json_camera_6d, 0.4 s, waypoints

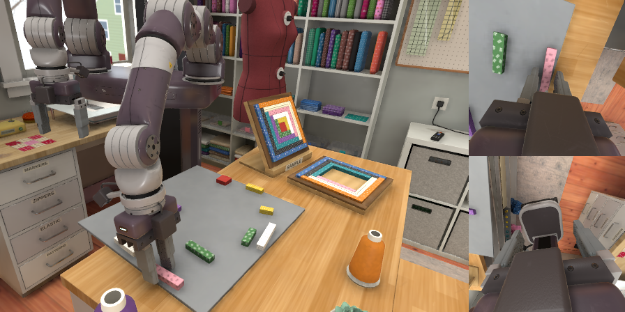R -425 -65 742, -5 91 41, -99 -11 11, 94. L -132 196 523, 9 94 33, -53 32 -78, 31. Base. Camera 1130, 5 -91 -41
{"right": {"position": [-0.425, -0.065, 0.742], "rotation": [-0.146, 0.398, -0.906, -0.988, -0.105, 0.113], "gripper": 0.094}, "left": {"position": [-0.132, 0.196, 0.523], "rotation": [0.843, 0.101, -0.528, -0.529, 0.323, -0.785], "gripper": 0.031}, "base": [0.000, 0.000, 0.000]}

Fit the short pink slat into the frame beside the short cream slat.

{"right": {"position": [-0.425, -0.065, 0.743], "rotation": [-0.146, 0.397, -0.906, -0.988, -0.105, 0.114], "gripper": 0.094}, "left": {"position": [-0.132, 0.197, 0.523], "rotation": [0.843, 0.101, -0.528, -0.530, 0.322, -0.785], "gripper": 0.000}, "base": [0.000, 0.000, 0.000]}
